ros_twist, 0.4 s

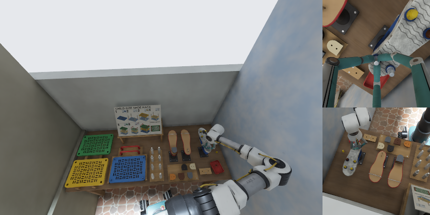R 380 -557 948, 0 0 -100, -6 -100 0, 9, tips 0 -11 198, 11 4 198, -8 7 199. Base. Camera 48 -35 2033, 63 -18 -75, -28 -96 -1

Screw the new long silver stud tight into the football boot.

twist: {linear: {x: -0.002, y: 0.001, z: 0.000}, angular: {x: 0.00, y: 0.01, z: 0.24}}
gripper: {position: 0.000}
thumb: {thumb_x: 0.000, thumb_y: -0.034, thumb_z: 0.013}
index: {index_x: 0.051, index_y: 0.009, index_z: 0.025}
middle: {middle_x: -0.034, middle_y: 0.041, middle_z: 0.024}
cmd_vel: {linear: {x: 0.000, y: 0.000}, angular: {z: 0.000}}
